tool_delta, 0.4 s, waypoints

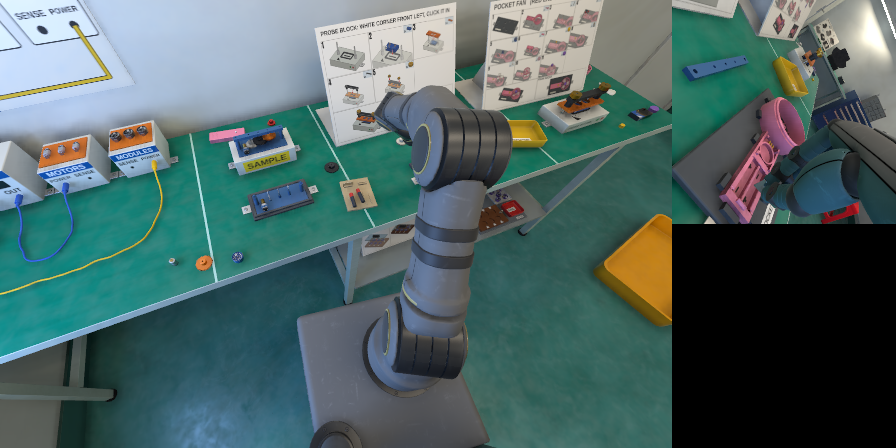R 253 544 538, 22 96 -16, 92 -14 37, 0, tips 14 33 105, 19 42 106, 3 42 106. Base. Camera 602, 0 84 54, 100 0 0

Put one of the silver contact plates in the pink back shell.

R503498514501505496500t501509497i498494498m501497499
